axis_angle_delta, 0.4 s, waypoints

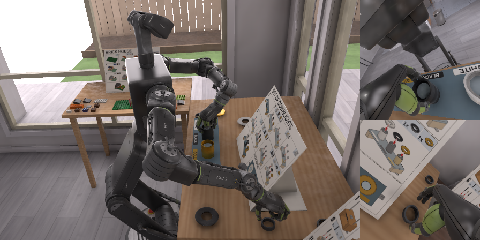R 344 -529 869, -1 0 -100, 98 -18 -1, 58, tips 15 10 124, 24 83 125, 6 83 125, -10 40 66, -21 39 60. L 267 -13 941, 0 0 -100, 99 15 0, 50, tips 15 -14 124, 24 -80 125, 6 -78 125, -10 -40 61, -21 -40 55. Base. Camera -52 -1200 1752, 13 84 -52, 98 -21 -8

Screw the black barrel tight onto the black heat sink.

right position: -0.1 0.0 0.0; gripper: 5.8; thumb: 0.0 0.0 0.0; index: 0.0 0.0 0.0; middle: 0.0 0.1 0.0; ring: 0.0 0.0 0.0; little: 0.0 0.0 0.0
left position: -0.1 -0.1 0.2; rotation: 0.01 0.00 -1.00 29.7; gripper: 5.4; thumb: 0.0 0.2 0.0; index: 0.0 -0.4 0.0; middle: 0.0 -0.4 0.0; ring: 0.0 0.0 0.1; little: 0.0 0.0 0.0
base: 0.0 0.0 0.0
